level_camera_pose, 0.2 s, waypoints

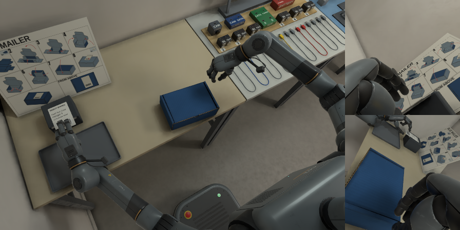R 245 797 548, -5 100 0, -99 -5 -13, 10, tips 17 34 123, 25 60 125, 6 60 125, -13 40 67. L -348 858 333, -44 44 78, 23 90 -38, 33, tips 17 -22 124, 26 -72 125, 6 -71 124, -13 -40 67. Base. Camera 1791, 6 90 42, 100 -7 0
R561699387495600500401495487010t500500500i500500500m500500500r500500500 L413714333456544578523590462033t500500500i500500500m500500500r500500500 B500500500

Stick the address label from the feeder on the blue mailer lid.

R561700387495600499401495487010r500501500 L413715334456545578523589462028t500496500i500503500m500503500
